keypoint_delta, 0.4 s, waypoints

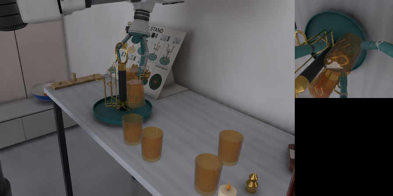R -53 350 1005, -15 93 -32, 98 19 7, 75, tips 0 -44 199, 37 21 199, -38 22 200. Base. Camera 482, 0 41 91, 100 -1 0

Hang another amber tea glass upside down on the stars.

R501471503496500499505502499t500500500i500500500m500500500
